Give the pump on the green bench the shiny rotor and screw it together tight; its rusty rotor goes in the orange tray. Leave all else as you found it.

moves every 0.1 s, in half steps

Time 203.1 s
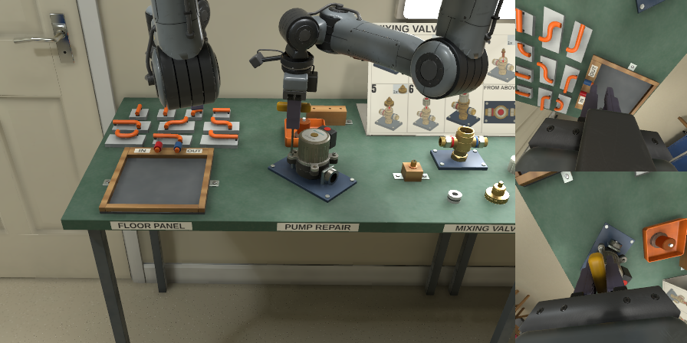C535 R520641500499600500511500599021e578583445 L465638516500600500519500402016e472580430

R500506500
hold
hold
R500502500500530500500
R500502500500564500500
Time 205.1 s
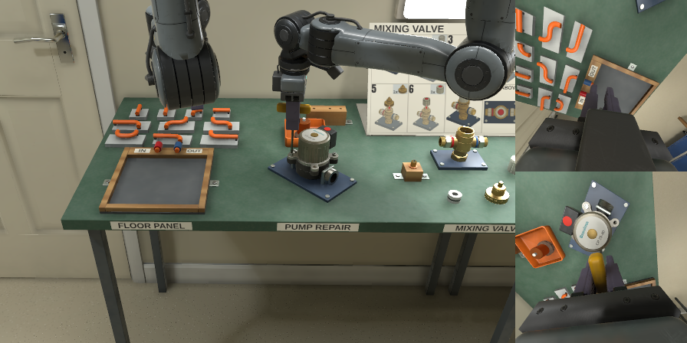C535 R520642500501600500475500403021e592583446 L465638516500600500519500402016e472580430

R500500500500612500500
R500500500499612502500
R500502500500612500500e491500516
R500502500500610500500
R500502500499610502500
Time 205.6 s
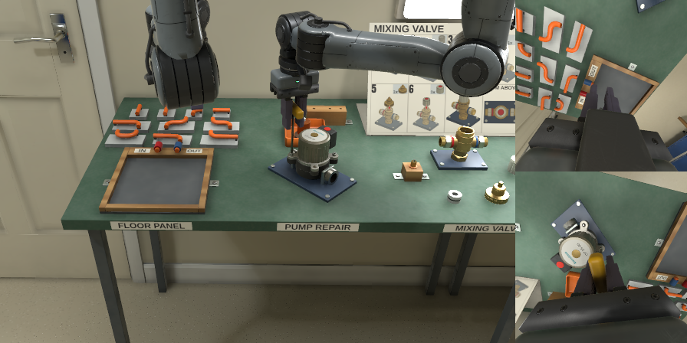C535 R520642500500600499403500475021e591583450 L465638516500600500519500402016e472580430

R500502500499612502500
R500500500500612500500
R500500500500612500500
R500500500500610500500
R500500500500610500500
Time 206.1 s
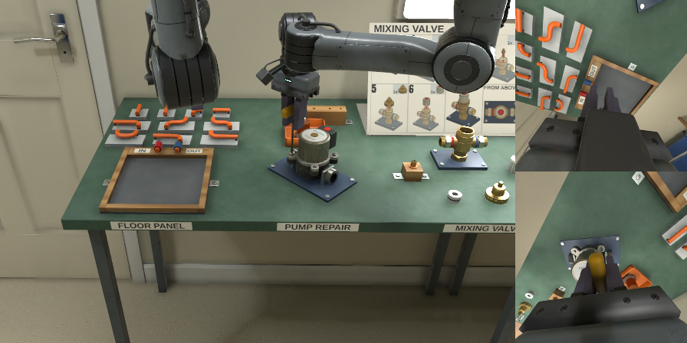C535 R520642500499600499431500573021e588583454 L465638516500600500519500402016e472580430

R500500500500610500500e493502505
R500500500500612500500e499502493
R501500498500608500500e502502492
R501500498500584500500
R500500500500558500500e500502500
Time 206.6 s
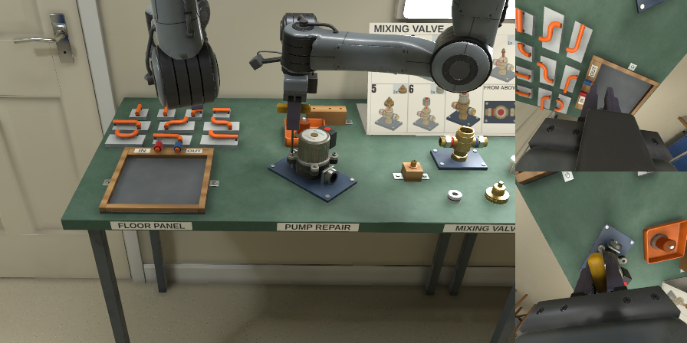C535 R520642500498600500514500599021e587583454 L465638516500600500519500402016e472580430

R500500500500540500500
R500500500500530500500
R500500500500518500500
R500500500500510500500
hold
